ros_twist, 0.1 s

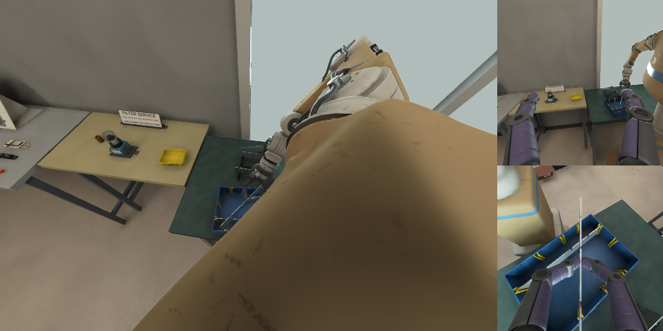R 180 -262 132, 14 60 -79, 97 -22 0, 0, tips 0 -6 145, 0 6 146. L 343 357 503, 33 -94 -7, -94 -33 -3, 126, tips 0 75 146, 0 -74 147. Base. Head -58 56. Camera 51 -60 709, 30 -48 -83, -85 -53 0

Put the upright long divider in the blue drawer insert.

right_twist: {linear: {x: -0.006, y: -0.010, z: -0.010}, angular: {x: -0.05, y: -0.01, z: -0.65}}
right_gripper: {position: 0.000}
right_thumb: {thumb_x: 0.000, thumb_y: 0.000, thumb_z: 0.000}
right_index: {index_x: 0.000, index_y: 0.000, index_z: 0.000}
left_twist: {linear: {x: 0.000, y: 0.000, z: 0.000}, angular: {x: 0.00, y: 0.00, z: 0.00}}
left_gripper: {position: 0.126}
left_thumb: {thumb_x: 0.000, thumb_y: 0.000, thumb_z: 0.000}
left_index: {index_x: 0.000, index_y: 0.000, index_z: 0.000}
cmd_vel: {linear: {x: 0.000, y: 0.000}, angular: {z: 0.00}}
head: {pan: 0.00, tilt: 0.00}
